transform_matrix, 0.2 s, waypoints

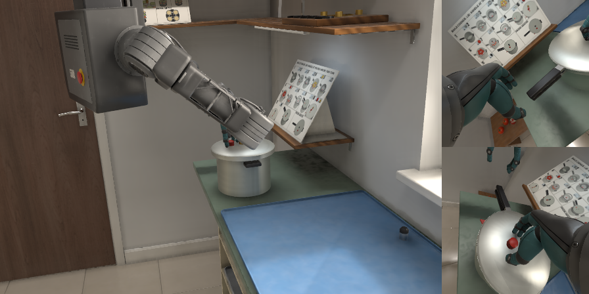R 458 63 198, 0 0 -100, 87 50 0, 53, tips 15 13 124, 24 82 125, 7 81 125, -10 40 65. L 565 324 245, 1 0 -100, -87 49 -1, 60, tips 15 -9 124, 21 -84 125, 4 -84 125, -12 -85 122. Base. Camera -391 -1279 687, 49 82 -31, 85 -53 -6
right matrix: -0.499 0.866 0.004 0.458 0.866 0.499 -0.004 0.063 -0.006 0.001 -1.000 0.198; gripper: 0.053; thumb: 0.015 0.013 0.124; index: 0.024 0.082 0.125; middle: 0.007 0.081 0.125; ring: -0.010 0.040 0.065
left matrix: -0.494 -0.869 0.009 0.565 -0.869 0.495 0.002 0.324 -0.006 -0.007 -1.000 0.245; gripper: 0.060; thumb: 0.015 -0.009 0.124; index: 0.021 -0.084 0.125; middle: 0.004 -0.084 0.125; ring: -0.012 -0.085 0.122
base: 0.000 0.000 0.000

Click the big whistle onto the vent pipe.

right matrix: -0.499 0.866 0.004 0.458 0.866 0.499 -0.004 0.063 -0.006 0.001 -1.000 0.206; gripper: 0.054; middle: 0.006 0.081 0.125; ring: -0.010 0.040 0.066
left index: 0.021 -0.085 0.125; ring: -0.012 -0.085 0.121
